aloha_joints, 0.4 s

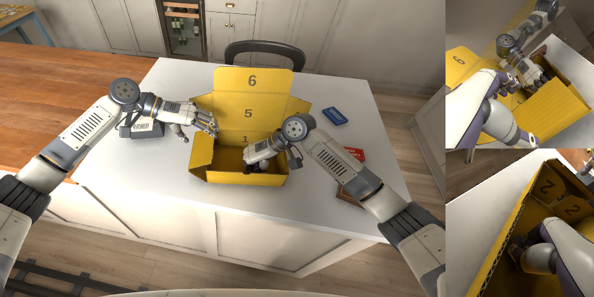R joints 35 31 -43 94 72 -78 -47, 488 -103 -7, -6 -5 -100, 7 100 -5, 0, tips 34 65 101, 21 42 63, 5 40 64, -10 38 59, -22 38 55. L joints 47 35 -46 87 109 -69 -71, 535 68 122, 5 -44 -90, 14 89 -43, 86, tips 15 4 125, 21 -98 126, 4 -97 126, -13 -98 122, -27 -95 107. Torso joints 927. Base. Head 0 52. Camera 122 0 592, 62 0 -79, 0 -100 0
[0.816, 0.614, -0.797, 1.516, 1.903, -1.204, -1.234, 0.90, 0.015, 0.004, 0.125, 0.021, -0.098, 0.126, 0.004, -0.097, 0.126, -0.013, -0.098, 0.122, -0.027, -0.095, 0.107, 0.609, 0.542, -0.758, 1.632, 1.259, -1.363, -0.815, 0.00, 0.034, 0.065, 0.101, 0.021, 0.042, 0.063, 0.005, 0.040, 0.064, -0.010, 0.038, 0.059, -0.022, 0.038, 0.055, 0.927, 0.000, 0.000, 0.000, -0.001, 0.908]

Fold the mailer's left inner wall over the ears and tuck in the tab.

[0.729, 0.591, -0.694, 1.448, 2.017, -1.203, -1.451, 1.00, 0.015, 0.010, 0.124, 0.021, -0.104, 0.125, 0.004, -0.105, 0.126, -0.013, -0.105, 0.122, -0.028, -0.104, 0.103, 0.603, 0.539, -0.770, 1.618, 1.240, -1.356, -0.824, 0.00, 0.033, 0.054, 0.112, 0.021, 0.042, 0.064, 0.005, 0.040, 0.064, -0.009, 0.037, 0.059, -0.022, 0.037, 0.055, 0.926, 0.000, 0.000, 0.000, -0.001, 0.907]
